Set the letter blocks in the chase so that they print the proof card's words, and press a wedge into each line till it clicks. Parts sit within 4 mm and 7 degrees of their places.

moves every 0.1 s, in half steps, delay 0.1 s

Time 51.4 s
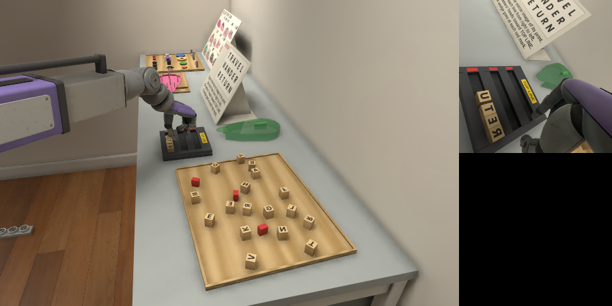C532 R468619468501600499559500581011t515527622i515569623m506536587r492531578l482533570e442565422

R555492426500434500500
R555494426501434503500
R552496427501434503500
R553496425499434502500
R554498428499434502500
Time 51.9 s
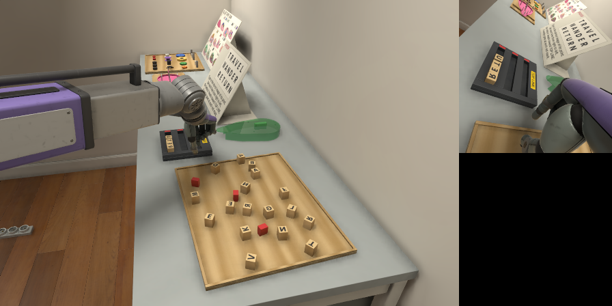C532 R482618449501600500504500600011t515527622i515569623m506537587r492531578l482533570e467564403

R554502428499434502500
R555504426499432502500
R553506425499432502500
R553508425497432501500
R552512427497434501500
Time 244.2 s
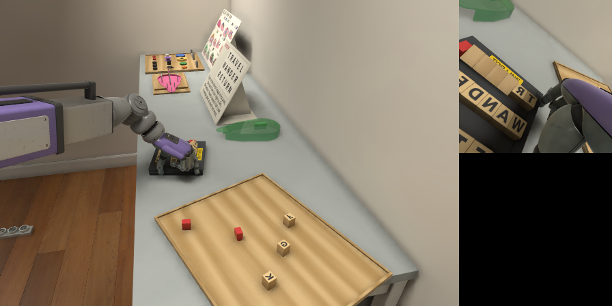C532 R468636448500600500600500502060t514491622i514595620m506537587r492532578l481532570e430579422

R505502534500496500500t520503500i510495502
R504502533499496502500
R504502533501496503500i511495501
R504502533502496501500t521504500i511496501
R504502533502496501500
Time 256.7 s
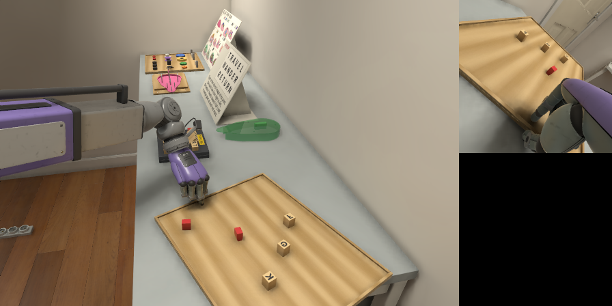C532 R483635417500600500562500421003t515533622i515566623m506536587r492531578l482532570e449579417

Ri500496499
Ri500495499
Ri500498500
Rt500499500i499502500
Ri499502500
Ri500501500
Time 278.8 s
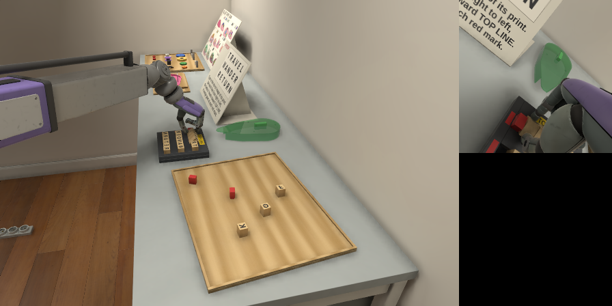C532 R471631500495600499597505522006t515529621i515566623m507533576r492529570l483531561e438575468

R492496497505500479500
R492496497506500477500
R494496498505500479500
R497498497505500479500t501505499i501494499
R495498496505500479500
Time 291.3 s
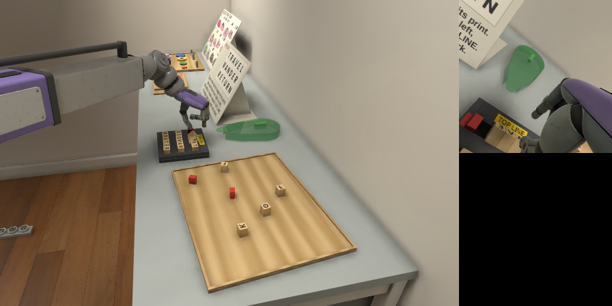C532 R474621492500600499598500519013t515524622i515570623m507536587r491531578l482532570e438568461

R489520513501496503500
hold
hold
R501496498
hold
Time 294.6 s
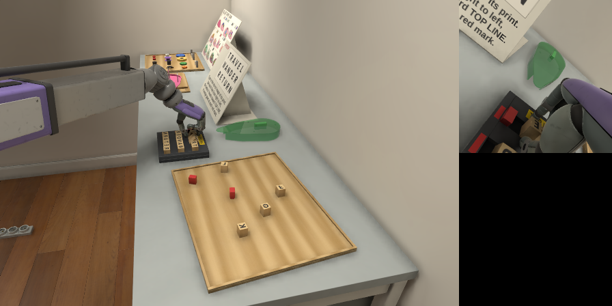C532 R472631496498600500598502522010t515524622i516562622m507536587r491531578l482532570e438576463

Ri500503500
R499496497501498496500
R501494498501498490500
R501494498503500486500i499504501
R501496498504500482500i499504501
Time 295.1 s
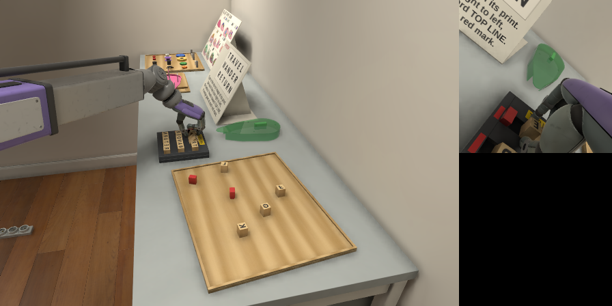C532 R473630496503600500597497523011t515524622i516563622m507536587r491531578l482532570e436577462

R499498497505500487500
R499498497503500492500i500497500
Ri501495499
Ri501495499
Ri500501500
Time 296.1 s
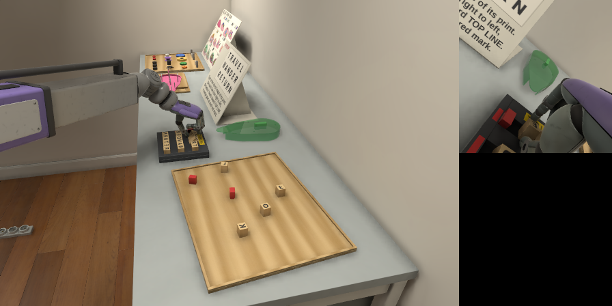C532 R473630496509600502597491523012t515523622i516564622m507536587r491531578l482532570e434578462

R503500499497500516500
R501500496497500514500t500501500i500503500
R501498496499500508500t500502500
Ri499503500
Ri499502500
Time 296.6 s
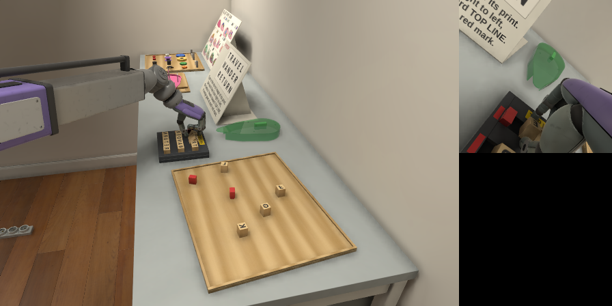C532 R473631496499600500597501523012t515524622i516567622m507536587r491531578l482532570e438576463

hold
Ri500504501
Rt500504500i500502501
Rt500505500i500499500
Rt500500501i500494499
Rt500499500i500494499
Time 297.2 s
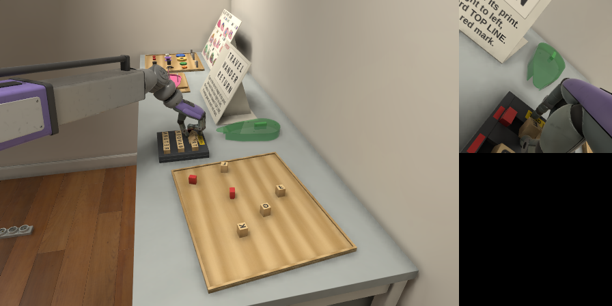C532 R473631496499600500597501523011t515526622i515569623m507536587r491531578l482532570e438576463

Ri500498500
hold
hold
Ri500497500
Ri501496499
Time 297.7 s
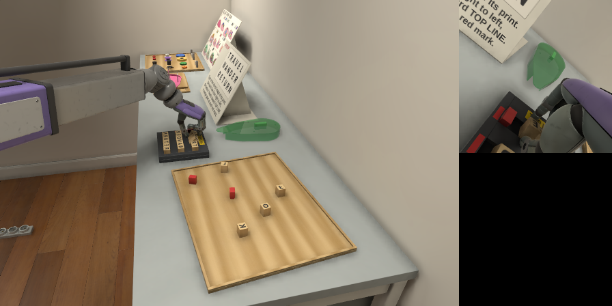C532 R473631496499600500597501523011t515525622i515565623m507536587r491531578l482532570e438576463

Ri501495499
Ri500498500
Ri499503501
Ri499503501
Ri500499500
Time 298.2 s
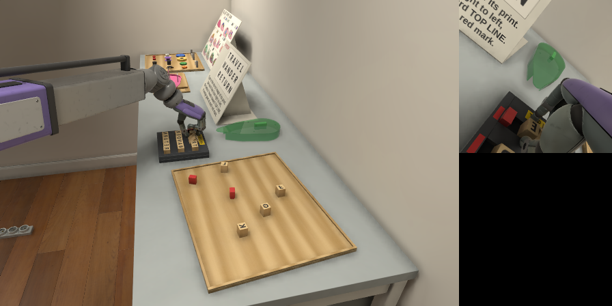C532 R473631496499600500597501523010t515525622i516564622m507536587r491531578l482532570e438576463

Ri501496499
Ri501495499
hold
Ri499504501
hold
Ri499503501
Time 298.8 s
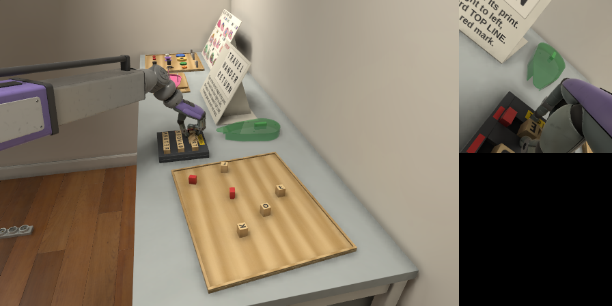C532 R473631496499600500597501523009t515525622i516561622m507536587r491531578l482532570e438576463

Ri500498500
Ri501496499
Ri501495499
hold
Ri499504501
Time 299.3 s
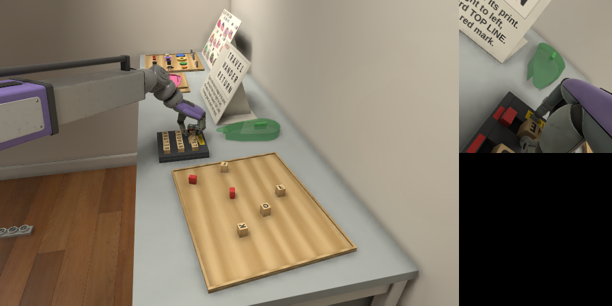C532 R473631496499600500597501523008t515524622i516559621m507536587r491531578l482532570e438576463

hold
Ri499503501
Ri500497500
Ri501496499
Ri501495499
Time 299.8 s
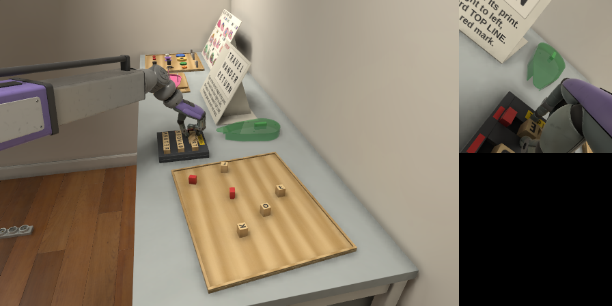C532 R473631496499600500597501523008t515524622i516560622m507536587r491531578l482532570e438576463

hold
Ri499504501
Rt500502500i499503501
Rt500508499i500498500m500500498r500499498l501500499
Rt501508498i501494499m500498496r500499496l501499496
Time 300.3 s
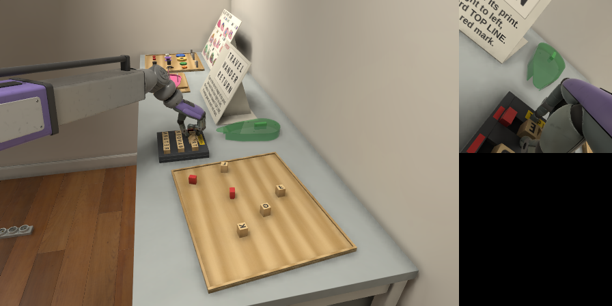C532 R473631496499600500597501523009t515525622i516561622m507536587r491531578l482532570e438576463

Rt501508498m500498496l502499496
R501498498t501509498i501494499m500498496r500499496l501499496
Rm500498496r500499496l501499496
Rm500499496r500499496
Rm500499496r500499496l501500497
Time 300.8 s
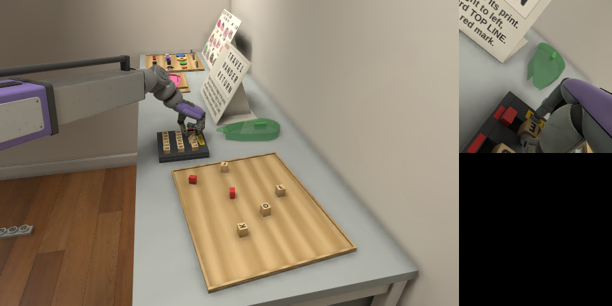C532 R473631496499600500597501523004t515527622i517558621m507533581r492530573l483531564e438576463

Rr500499496
Rm500500497
hold
Rt500506499i500497499
Rt500502500i500499500m500500501r500501500
Rt500499500i500501500r500500501
hold
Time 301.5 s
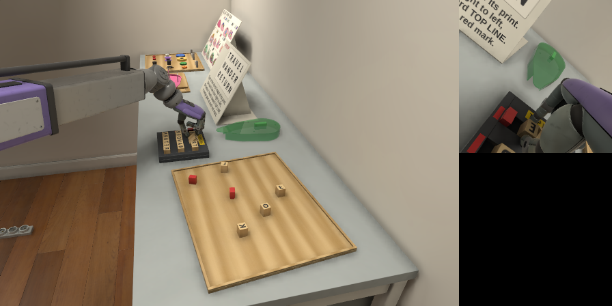C532 R473631496499600500597501523005t515526622i516558622m507533577r492529570l483531561e438576463

Ri500501500
Rt500499499i500501500
Rt500497500i499503501r500500499
Rt500493499i499509501m500501504r500501502l500500502
Rt500495500i499510501m500502506r500501503l499501506
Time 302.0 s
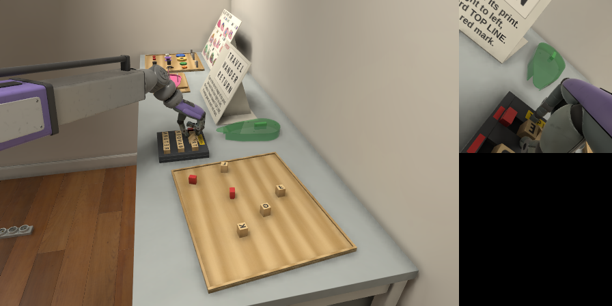C532 R473631496499600500597501523010t515522622i516562622m507533578r492529571l483531562e438576463

Rt500498500m500502507
R499496497t500502500m500502505r499501503l499501505
R497490497t501504500m500502504r499501503l500501504
R496484494i500501500
R498482487t500503500r500501502
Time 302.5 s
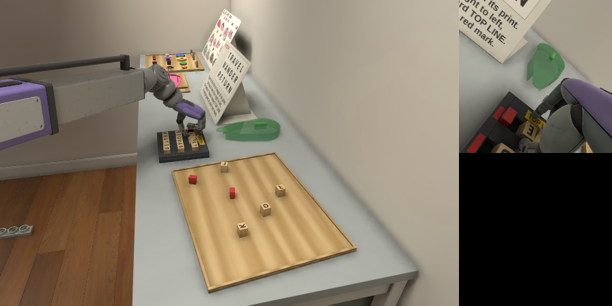C532 R472630496499600500597501523016t515522622i515570623m507536586r491531577l482532569e438575462

R503482480t500502500l500501502
R505488474
R504498476
R503508484
R504512493
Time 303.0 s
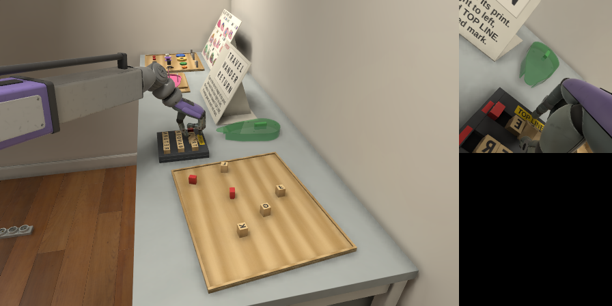C532 R473629491499600500597501523014t515524622i515570623m507536587r491532578l481533570e438574458

R505512498
R504508499
R501504498
hold
hold
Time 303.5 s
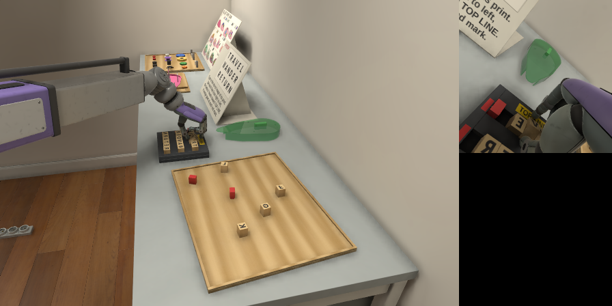C532 R474631491499600500597501523014t515524622i515570623m507536587r491532578l481533570e439576458

R501498498i500498500
Rt500503500i501493499
Rt500504500i501492499
Rt500499500i500495499
Rt500499500i500501500
Rt500504499i500501500m500499499r500499499l501500499
Rt500507499i500499500m500498496r500499496l501499497
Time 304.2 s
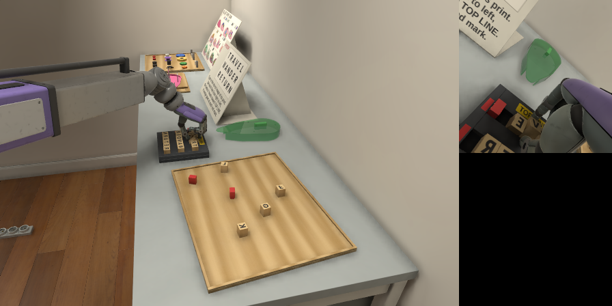C532 R474631491499600500597501523011t515524622i516564622m507536587r491532578l481533570e439576458

Rl502499496
Rm500498496r500499496l501499496
Rt500506499i500498500m500498496r500499496l501499496
Ri500497500m500498496r500499496l501499496
Rm500499496r500499496l501500497
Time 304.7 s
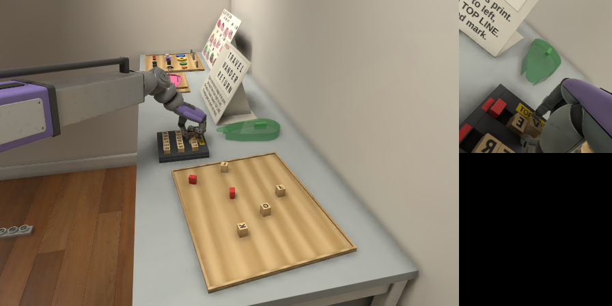C532 R474631491499600500597501523007t515527622i516564622m507533581r492530573l483531564e439576458

Rm500500497r500499496l501500498
R499498497m500500497r500500496
R497496497501500496500
R495496496t501509498i501495499m500500498r500500497
R495498496501500496500t501509498
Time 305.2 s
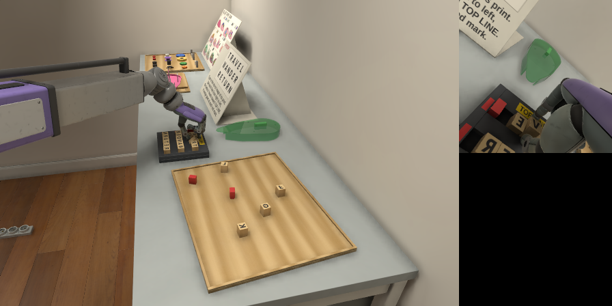C532 R473631491500600500597500523005t515528622i516562622m507533576r492529569l483531561e438576458

hold
R498498499501500498500
Ri500495499
hold
hold
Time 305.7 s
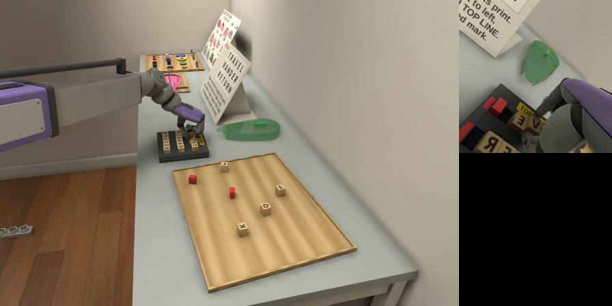C532 R473631491502600501597498523003t515530622i516562622m507533575r492529569l483531561e437576458

hold
Ri501496499
Rt500503499i500498499r500500499
Rt500499500i500501500r500500501l500500501
Rr499500500l500500499
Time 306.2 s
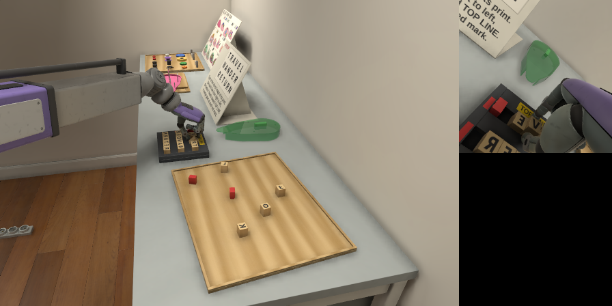C532 R473631491502600501597498523003t515529622i516562622m507533575r492529569l483531561e437576458

Rt500499500r500500499l500500499
Rt500499500i500501500r500500499l501500500
Rt500498500i499502500l500500501
Rt500494500i499506501m500500501r500500501l500500502
Rt500494500i499507501m500500505r500501503l500501506
R501494498499500502500t501494500m500502508r500500505l500501506
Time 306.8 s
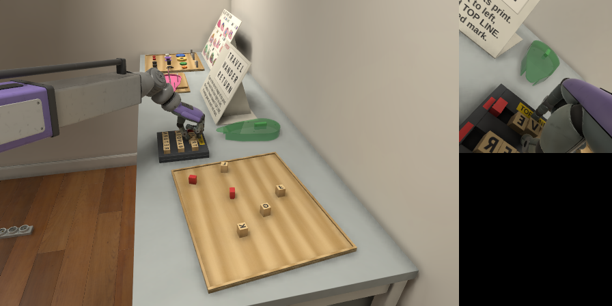C532 R473631491502600501597498523009t515525622i515567623m507533576r492529570l483531561e437576458

R503488497498500506500t500496500i500502500r500500505
R503484491498500506500t501500500m499503506r499501503l500501504
R504482482t500503500r499501502
R504484476m500501503r500501502
R505492474r500501502l500501502
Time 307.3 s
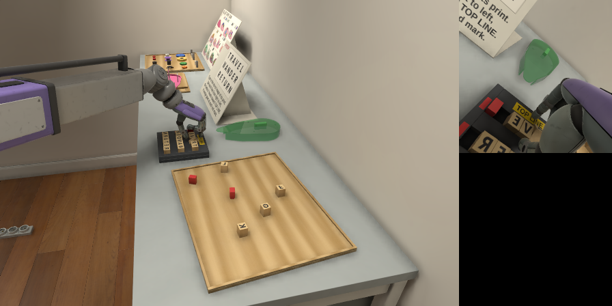C532 R474628489499600499597501523015t515523622i515570623m506536585r491530576l482532568e439573455

R505502480m500500501l500501502
R505510491
R503512497
R503512499l500500501
R503506499
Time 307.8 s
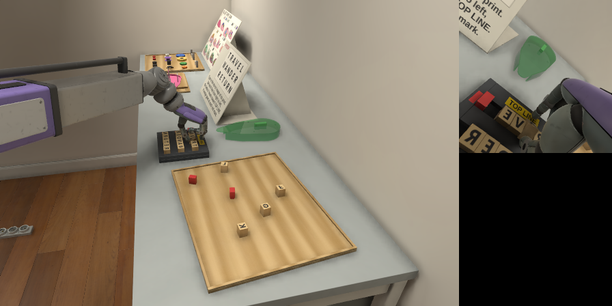C532 R475630486499600499597501523014t515524622i515570623m506536587r491531578l482533570e439575454

hold
hold
hold
Ri500497500
Ri500496500
Ri500496500
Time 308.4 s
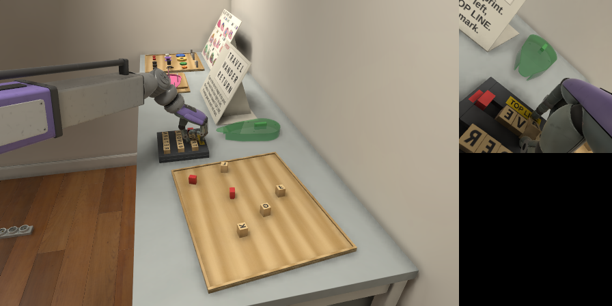C532 R475631486499600499597501523013t515524622i515569623m506536587r491531578l482532570e440575454

Ri501495499
Ri501495499
Ri501497500
Ri500501500
hold
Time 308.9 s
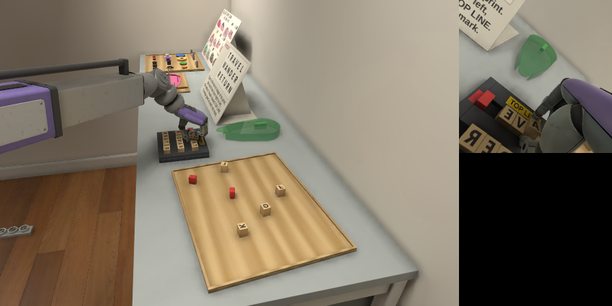C532 R475631486499600499597501523010t515524622i516563622m506536587r491531578l482532570e440575454

Ri500499500
Ri500496499
Ri500495499
hold
Ri500503500
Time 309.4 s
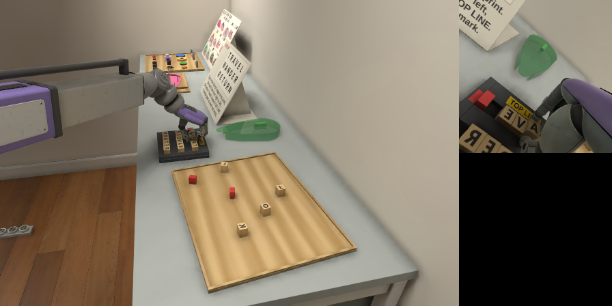C532 R475631486499600499597501523008t515524622i516560622m506536587r491531578l482532570e440575454

hold
hold
Ri499504501
Ri499504501
Ri500502501
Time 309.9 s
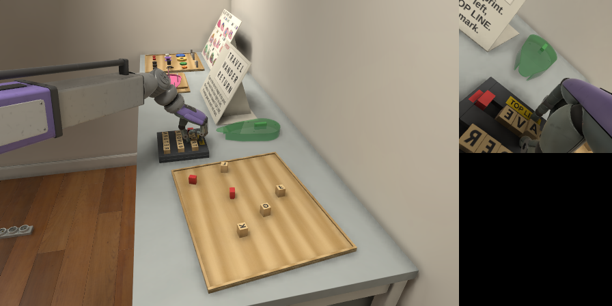C532 R475631486499600499597501523012t515524622i515566623m506536587r491531578l482532570e440575454

Ri500497500
Ri501495499
Ri501495499
Ri500498500
Ri500502500
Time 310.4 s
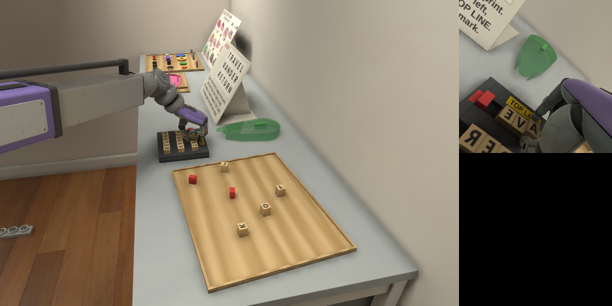C532 R475631486499600499597501523009t515524622i516561622m506536587r491531578l482532570e440575454

hold
Ri500499500
Ri500496499
Ri500495499
hold
Ri500503501
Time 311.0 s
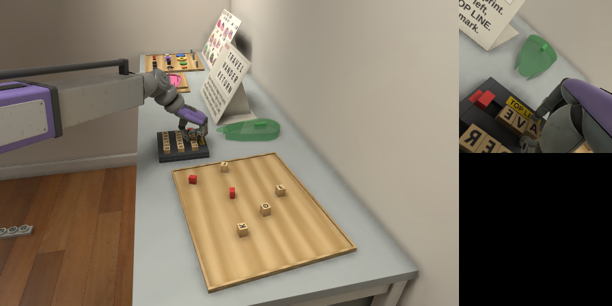C532 R475631486499600499597501523008t515524622i516559622m506536587r491531578l482532570e440575454

Ri500501500
Ri501497499
Ri500497499
Ri499504501
Rt500503500i499510502
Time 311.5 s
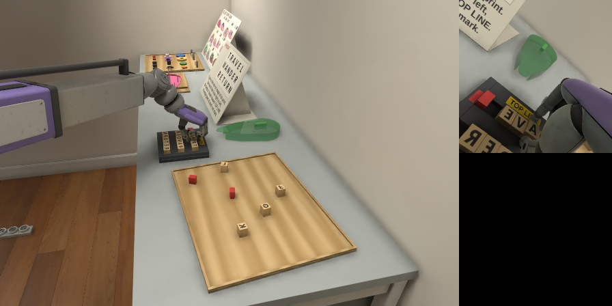C532 R475631486499600499597501523008t515524622i516559621m506536587r491531578l482532570e440575454

Rt500507499i499504501m500499498r500499497l501499499
Rt500509499i500498500m500498496r500499496l501499496
Rt500509498i500495499m500498496r500499496
Rt501509498i501495499m500498496r500499496l501499496
Rm501498496r500499496l501500496
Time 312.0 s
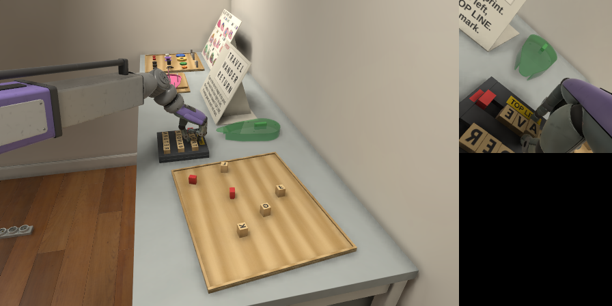C532 R475631486499600499597501523005t515527622i516560622m506534583r492530574l482531566e439575454

Rm501499496r500499496
Rm500499496r500499496l501500497
Rm500500497r500499496
Rt500508498m500500497
Rr500500497
hold
Rt501506499i500499500r500500499
Rt500502500i500499500
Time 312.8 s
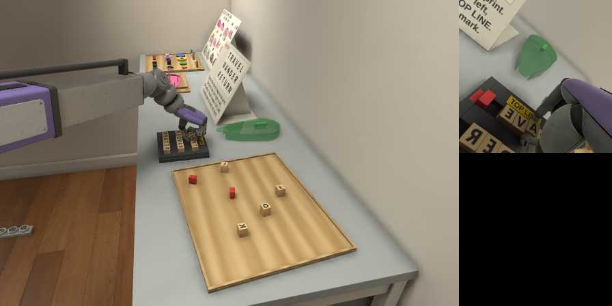C532 R475631486499600499597502523004t515528622i516560622m507533576r492529569l483531561e439575454

Rt500499500i500501500m500500501r500500501
hold
Rt500499499i500502500
Ri500502500
hold
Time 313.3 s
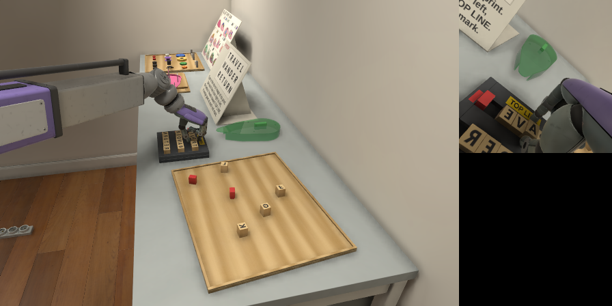C532 R475631486499600499597501523007t515525622i516561622m507533577r492529570l483531561e440575454

hold
R499496497
R495488496
R492480497
R491472501t500499500i500502500m500501502r500500502l500500502
R493472508i499505501m500501504r500501503
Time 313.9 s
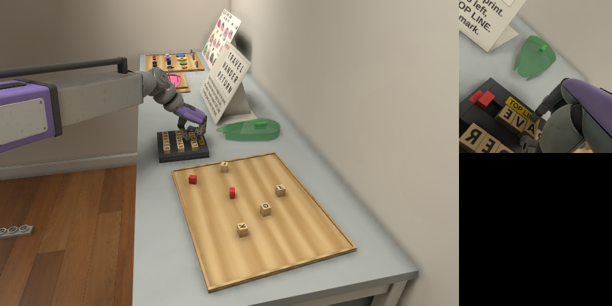C532 R474629486499600499597501523008t515525621i516562622m507533577r492529570l483531561e439573454

R490480522i499506501m500501505r499502505l499500502
R486490540t500500501i499505501m499501505r499502505l500500502
R481492561501500498500i499503500m499501504l499501507
R478492571t500501500r500501503l500502507
R481492561i500501500m500501503
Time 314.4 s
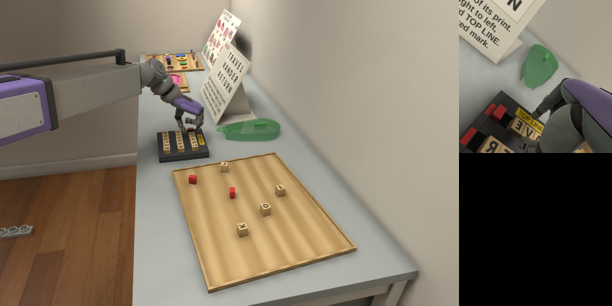C532 R470625497499600499597501523012t515524622i515569623m506535584r491531577l482531567e435571465

R486494542503500499500m500501503
R491494520i500501500m500501502
Rl500500501
hold
hold
